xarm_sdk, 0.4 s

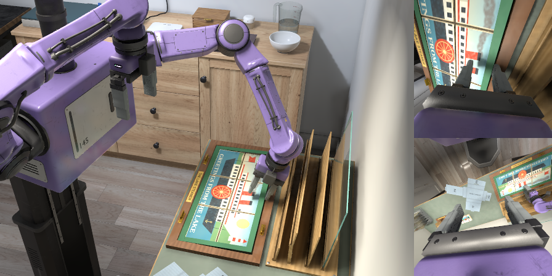R 291 -44 504, 0 0 -100, 0 100 0, 94. L 462 301 29, -30 -6 -95, 93 19 -31, 44. Base. Camera 837 -778 1068, -37 72 -59, 89 45 -1
right.set_servo_cartesian([290.7, -44.2, 503.9, 180.0, 0.0, 180.0])
right.set_gripper_position(850)
left.set_servo_cartesian([461.6, 301.2, 28.9, -161.9, -0.1, 101.8])
left.set_gripper_position(401)
base.move(0.0, 0.0, 0.0)

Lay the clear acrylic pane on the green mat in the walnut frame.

right.set_servo_cartesian([290.4, -44.4, 504.0, 180.0, 0.0, 180.0])
left.set_servo_cartesian([468.9, 302.6, 28.9, -162.1, -0.1, 101.8])
base.move(-0.1, 0.0, 0.0)
